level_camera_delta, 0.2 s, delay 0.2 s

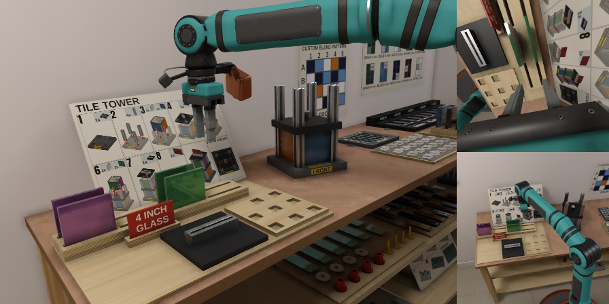R -65 191 854, 0 100 0, -59 0 81, 38. Base. Camera 371, -1 27 96, 100 5 0

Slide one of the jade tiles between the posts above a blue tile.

R453537434499496500500 B500500500
